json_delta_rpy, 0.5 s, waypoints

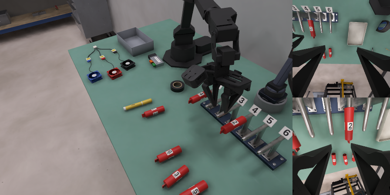R 288 12 158, 8 22 -97, 0 98 22, 40. L 279 203 301, 1 2 -100, 2 100 2, 66. Camera 620 271 566, -29 -68 -68, -88 47 -9

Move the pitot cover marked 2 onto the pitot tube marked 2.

{"right": {"position": {"x": 2.6, "y": 28.1, "z": -19.4}, "rotation": {"roll": 2.1, "pitch": -0.9, "yaw": -0.1}}, "left": {"position": {"x": 0.1, "y": -0.2, "z": -0.1}}}
